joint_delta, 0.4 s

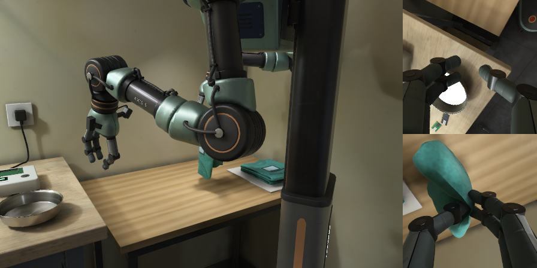R joints -26 53 134 48 -81 -8, 325 -306 280, 16 14 -98, 73 65 21, 0, tips 0 -9 145, 12 5 148, -12 4 147. L joints -19 10 132 17 -93 -4, 368 220 261, 31 -17 -94, -92 18 -34, 22, tips 0 20 145, 12 -19 147, -12 -19 146. Torso joints 909. Base. Camera -190 800 520, 42 -88 -24, -90 -43 1

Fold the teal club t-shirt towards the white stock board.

R501498500499498500500t500528482i500475486m500479488 L500502500502501501501t500500500i500499500m500500500 B492496469
